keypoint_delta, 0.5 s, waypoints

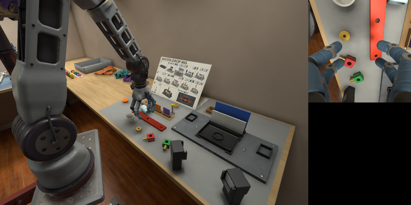R -77 418 604, 2 100 0, 75 -1 66, 61, tips 18 -39 147, 18 39 147, -18 39 147, -18 -39 147. Base. Camera 1291, -3 52 86, 100 6 0

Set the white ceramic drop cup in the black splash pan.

R408541563497499496499499508t500500500i500500500m500500500r500500500 B500500500
